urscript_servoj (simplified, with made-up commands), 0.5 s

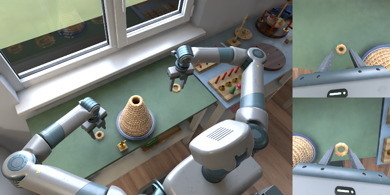R joints 91 54 -85 118 -87 94 -101, 531 -278 147, 0 0 -100, -26 -97 0, 58. L joints 91 44 -100 113 -93 81 -90, 552 210 56, 0 0 -100, 34 -94 0, 66. Torso joints 608. Base. Camera 31 286 1131, 45 -32 -83, -53 -85 4
right: servoj([1.5869, 0.9364, -1.4893, 2.0522, -1.5206, 1.6470, -1.7590])
right: rq_move(139)
left: servoj([1.5892, 0.7594, -1.7533, 1.9737, -1.6285, 1.4071, -1.5765])
left: rq_move(124)
set_torso([0.608])
set_base([0.000, 0.000, 0.0000])

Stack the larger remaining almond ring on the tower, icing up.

right: servoj([1.7400, 0.6697, -1.4195, 2.0058, -1.3385, 1.7400, -1.5112])
right: rq_move(144)
left: servoj([1.5896, 0.7602, -1.7530, 1.9750, -1.6283, 1.4070, -1.5760])
set_base([0.000, 0.000, -0.0002])
